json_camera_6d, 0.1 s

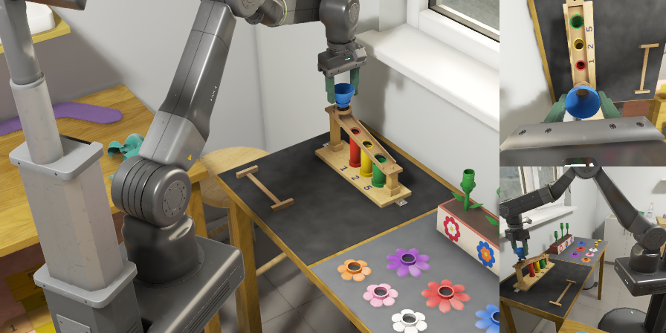R 231 -180 2067, 8 82 56, -87 33 -36, 58. Base. Camera 1966, -9 -82 -56
{"arm": {"position": [0.231, -0.180, 2.067], "rotation": [0.486, 0.459, -0.744, -0.870, 0.334, -0.363], "gripper": 0.058}, "base": [0.000, 0.000, 0.000]}

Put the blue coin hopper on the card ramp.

{"arm": {"position": [0.231, -0.177, 2.068], "rotation": [0.486, 0.459, -0.744, -0.870, 0.335, -0.362], "gripper": 0.048}, "base": [0.000, 0.000, 0.000]}
